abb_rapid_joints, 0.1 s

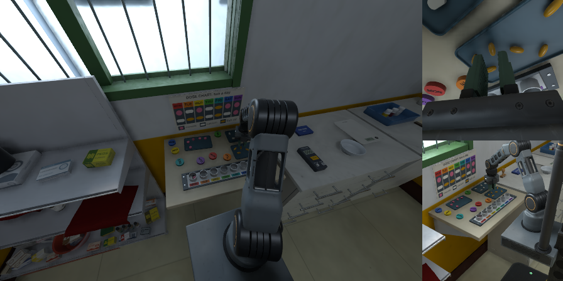R joints 24 31 100 -1 50 3, 487 -195 52, -1 0 -100, -46 -89 1, 18. Torso joints 480. Base. Camera 17 142 649, 66 -21 -72, -30 -95 0
MoveAbsJ [24.4,31.1,99.9,-0.5,49.5,3.4], vmax, fine, tool0;
g_MoveTo 18.2;
Set_torso [480.2];
Set_base [0.0,0.0,0.0];

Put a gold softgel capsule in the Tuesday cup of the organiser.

MoveAbsJ [24.3,30.9,100.2,-0.4,49.0,3.3], vmax, fine, tool0;
Set_base [0.1,0.0,0.0];
